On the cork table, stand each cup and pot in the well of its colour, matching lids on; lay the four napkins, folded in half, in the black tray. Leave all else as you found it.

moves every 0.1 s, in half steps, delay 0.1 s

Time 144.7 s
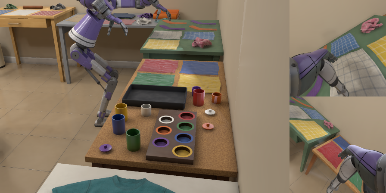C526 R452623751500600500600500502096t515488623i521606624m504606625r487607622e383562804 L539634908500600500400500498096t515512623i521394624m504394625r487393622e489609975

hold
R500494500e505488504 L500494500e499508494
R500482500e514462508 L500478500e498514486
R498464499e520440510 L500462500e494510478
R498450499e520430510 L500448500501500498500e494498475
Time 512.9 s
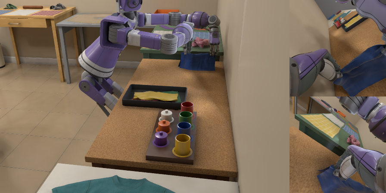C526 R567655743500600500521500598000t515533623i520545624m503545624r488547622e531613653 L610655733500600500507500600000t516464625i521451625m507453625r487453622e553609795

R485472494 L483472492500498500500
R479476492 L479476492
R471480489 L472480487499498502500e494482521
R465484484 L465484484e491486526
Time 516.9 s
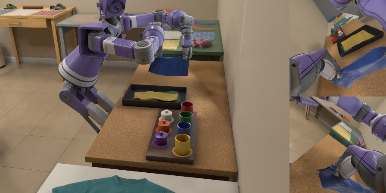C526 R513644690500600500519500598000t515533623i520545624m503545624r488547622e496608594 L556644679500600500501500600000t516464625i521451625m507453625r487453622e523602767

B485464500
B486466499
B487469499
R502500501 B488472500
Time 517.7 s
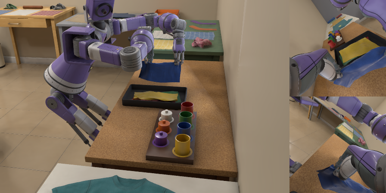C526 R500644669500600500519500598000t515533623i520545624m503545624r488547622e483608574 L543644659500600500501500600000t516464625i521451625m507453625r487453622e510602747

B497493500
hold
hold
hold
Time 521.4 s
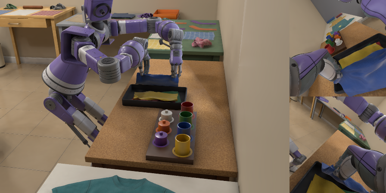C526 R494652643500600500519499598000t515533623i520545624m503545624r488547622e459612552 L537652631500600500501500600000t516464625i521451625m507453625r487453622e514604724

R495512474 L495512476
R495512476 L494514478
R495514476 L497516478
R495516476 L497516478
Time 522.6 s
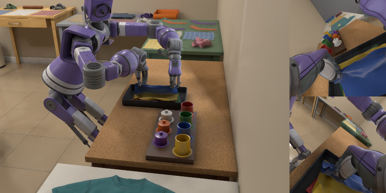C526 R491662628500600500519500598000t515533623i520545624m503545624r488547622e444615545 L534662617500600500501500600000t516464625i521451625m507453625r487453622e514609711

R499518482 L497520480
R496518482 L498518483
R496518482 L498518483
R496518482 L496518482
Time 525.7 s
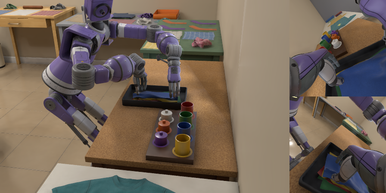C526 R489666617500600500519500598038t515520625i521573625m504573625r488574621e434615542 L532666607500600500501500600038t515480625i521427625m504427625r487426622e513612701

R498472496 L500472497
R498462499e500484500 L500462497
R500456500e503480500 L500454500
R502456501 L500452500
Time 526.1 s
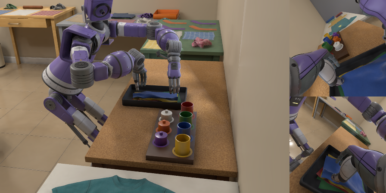C526 R489659617501600500519500598038t515520625i521573625m504573625r488574621e433612542 L532659606500600500501500600038t515480625i521427625m504427625r487426622e513608701

R500460500 L499460502
R500468500 L500468500
R500480500 L500480500
R500490500
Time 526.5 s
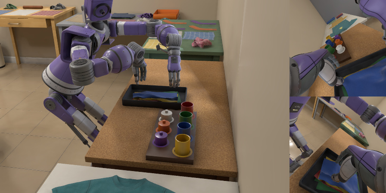C526 R489652617500600500519500598038t515520625i521573625m504573625r488574621e434610542 L532652606500600500501500600038t515480625i521427625m504427625r487426622e513603701

hold
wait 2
R500506503t500496500i500505500m500505500r500504500 L502506507500502500500t500505500i500495500m500495500r500495500
R501514506503500500500t500490500i500510500m500511500r500510500 L505512516503504500500t500511500i500489500m500489500r500489500
R500524510506500499500t500485500i500515500m500515500r500514500 L507518528506506499500t500515500i500485500m500485500r500486500
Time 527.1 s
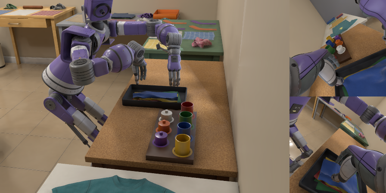C526 R489651617500600500519500598040t515520625i521574625m504574625r488575622e434609542 L532651606500600500502500600040t515480625i521426625m504426625r487425622e513603701

R500530513506500499500r500512500 L505522534506506499500r500489500
R499534514506500499500i500507500 L505526536506508499500
R498534516506500499500 L507526538506508499500
R499534514507500498500m500501500 L508526536506508499500t500501500
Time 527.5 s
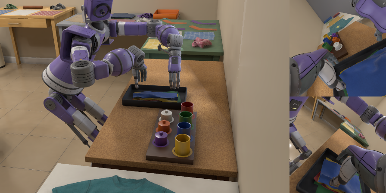C526 R489657619501600504519496598068t515505625i521588626m504588625r487589622e434612542 L533656613501600504506496600068t515495625i521411625m504411625r487411622e514605705

R499534514507500498500 L507526538507508500500e500506523
R499530512506500499500 L507526535507508500500e500504520
R498526509504500501500 L507524535506508499500
R499520504503500500500 L504524528504506501500
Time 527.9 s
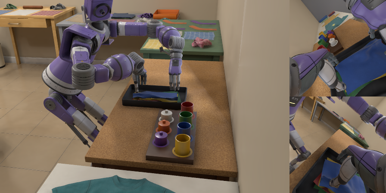C526 R489664622502600509519491598070t515504625i521589626m504589625r487590622e434614542 L535661621501600508512492599070t515496625i521411625m504411625r487411622e514607709

R500516503 L503522520503504500500
R500516500 L503520510
R500516500 L502518504
R500514500 L502518501
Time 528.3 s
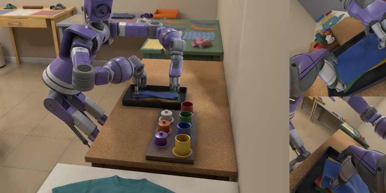C526 R489668623502600510519490598070t515504625i521589626m504589625r487590622e434616543 L536666625502599510515490598070t515496625i521411625m504411625r487411622e514610712

R500514500 L500518500
R500514500 L498518499
R500512500 L498514499
R500508500 L500508497
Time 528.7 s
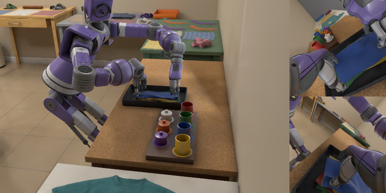C526 R489671623502600510519490598070t515504625i521589626m504589625r487590622e434617543 L536669625502599510515490598070t515496625i521411625m504411625r487411622e514612712

R500504497 L499504494
R498500496 L498502489
R498500493 L498500486
R499500492 L496500482
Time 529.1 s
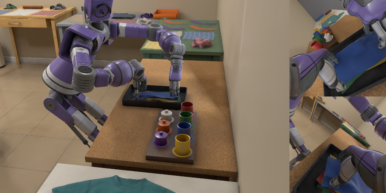C526 R488671623502600510519490598070t515504625i521589626m504589625r487590622e433617543 L535671624502599510515490598070t515496625i521411625m504411625r487411622e514613710

R500502490 L496500479
R498502489 L496502475
R498502489 L496500475
R497500490 L494500475e498494476
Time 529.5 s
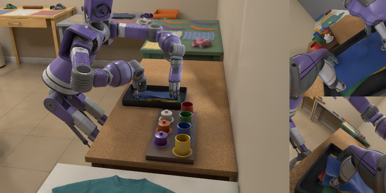C526 R488672621502600510519490598070t515504625i521589626m504589625r487590622e432617542 L535671619502599510515490598070t515496625i521411625m504411625r487411622e514613705

R497500490 L495500476
R497502490 L497500480
R499502492 L498502483
L497502488
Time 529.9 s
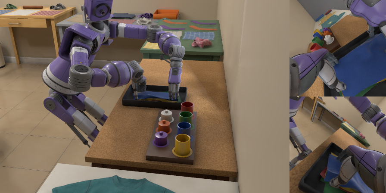C526 R488672619502599510519490598070t515504625i521589626m504589625r487590622e430616542 L534671615502599510515490598070t515496625i521411625m504411625r487411622e513612702

R500500497 L499502492
L500500497
hold
hold
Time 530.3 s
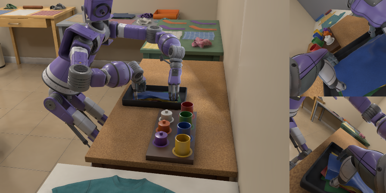C526 R488672618502600510519490598070t515504625i521589626m504589625r487590622e430616542 L534671613502599510515490598070t515496625i521411625m504411625r487411622e513613700

hold
R500492500 L500490500
R500482500 L500480500
R500470500 L500468497
R501464498 L500462497
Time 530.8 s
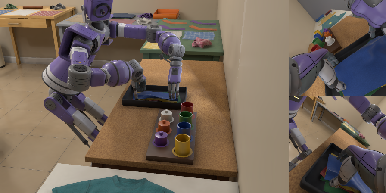C526 R487670618502600510519490598070t515504625i521589626m504589625r487590622e430615542 L533668613502599510515490598070t515496625i521411625m504411625r487411622e513612700

R500462497 L498458499
R500462497 L499458504
R500460497 L499456512499498502500e502470517
R499458494497500500500t500496500i500503500m500504500r500503500 L497454520497494500500t500503500i500497500m500497500r500497500
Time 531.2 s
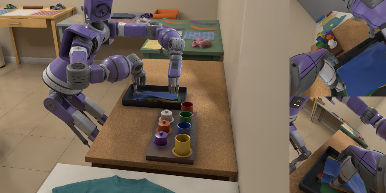C526 R487662617502600510519490598070t515504625i521589626m504589625r487590622e429613542 L533660613502599510515490598070t515496625i521411625m504411625r487411622e513608701

R499450492494502501500 L495450534494490501500i500496500m500496500r500496500
R498442489493504502500i500503500r500503500 L493446547492488501500i500497500m500497500
R500434487493504502500t500496500i500505500m500504500r500505500e501476498 L492442554492486501500t500505500i500495500m500495500r500495500
R501432486490502503500e508474499 L492444554493486502500t500503500i500497500m500497500r500497500
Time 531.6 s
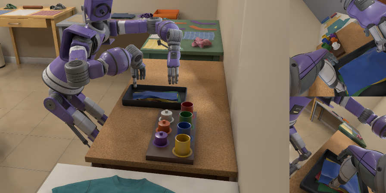C526 R487651615501600506520494598077t515501625i521593626m504593625r487593622e428610541 L532649621501600505508495600076t515498625i521407625m504407625r487407622e514602711

R501438486490502503500t500494500i500506500m500506500r500506500 L494446548494488501500t500507500i500494500m500494500r500494500
R501450488493502502500t500496500i500503500m500504500r500503500 L493458540494490501500t500503500i500498500m500497500r500497500
R499464492t500493499i500504500m500508500r500507500 L496466529494492501500t500507499i500494500m500493500r500492500
R499478494497502500500t500493499i500507499m500508500r500508500 L497480520t500507498m500491500r501492500
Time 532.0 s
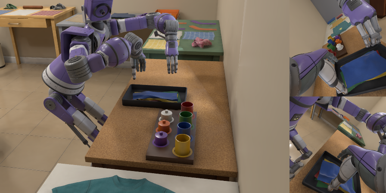C526 R487639613500600501522499598090t515494625i521599626m504599625r487599622e430606541 L531639630501600501499499600088t515505625i521402625m504402625r487401622e513597724

R500488497 L498490509i500494499
R501496498 Lt500504499i500496499r500497499
hold
hold
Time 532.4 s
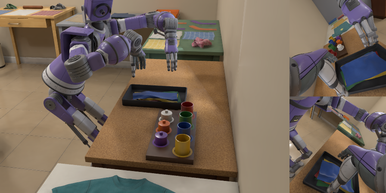C526 R487637612500600500523500597096t515488623i521604625m504606626r487607622e430605541 L530637632500600500498500600096t515512623i521395625m503393625r488394622e513596727

hold
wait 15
B496499500
B485500500
B471500500
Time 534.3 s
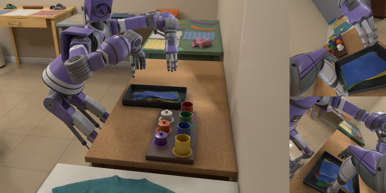C526 R487637612500600500522500597096t515488623i521604625m504606625r487607622e430605541 L530637632500600500498500600096t515512623i521395625m503393625r487393621e512596727

L493496502 B457500500
B446500500
B439500500
B436500500
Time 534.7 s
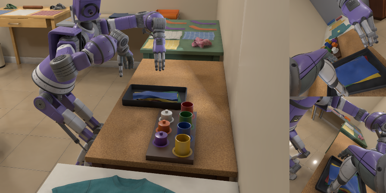C526 R468637615500600500522500597096t515488623i521604625m504606625r487607622e415605544 L511637635500600500498500600096t515512623i521395625m503393625r487393621e497596730

B436500500
B442500500
B450500500
B461500500
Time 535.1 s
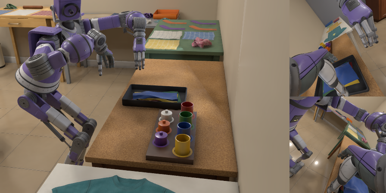C526 R443637620500600500522500597096t515488623i521604625m504606625r487607622e389605549 L486637640500600500498500600096t515512623i521395625m503393625r487393621e472596734

B475500500
B490500500
hold
hold
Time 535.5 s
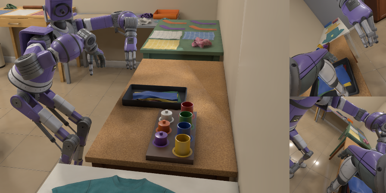C526 R434637622500600500523500597096t515488623i521604625m504606625r487607622e378605551 L477637641500600500498500600096t515512623i521395625m503393625r487393621e460596736

hold
hold
hold
hold
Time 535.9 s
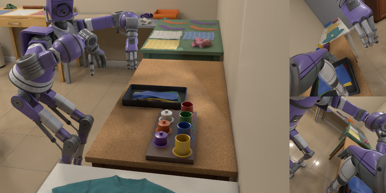C526 R435637621500600500522500597096t515488623i521604625m504606625r487607622e378605551 L478637641500600500498500600096t515512623i521395625m503393625r487393621e460596736

hold
hold
hold
hold
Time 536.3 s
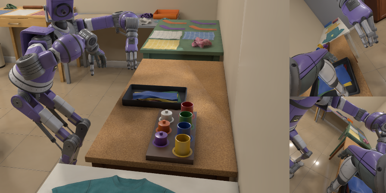C526 R435637621500600500522500597096t515488623i521604625m504606625r487607622e378605551 L478637641500600500498500600096t515512623i521395625m503393625r487393621e460596736

hold
hold
hold
hold
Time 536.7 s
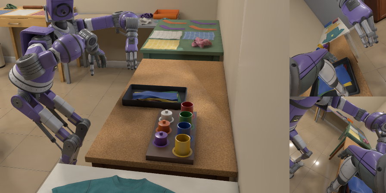C526 R435637621500600500522500597096t515488623i521604625m504606625r487607622e378605551 L478637641500600500498500600096t515512623i521395625m503393625r487393621e460596736

hold
hold
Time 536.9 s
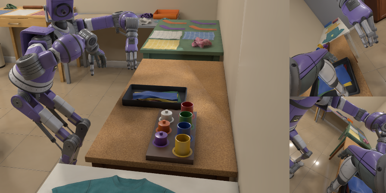C526 R435637621500600500522500597096t515488623i521604625m504606625r487607622e378605551 L478637641500600500498500600096t515512623i521395625m503393625r487393621e460596736

hold
hold
hold
hold
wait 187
done
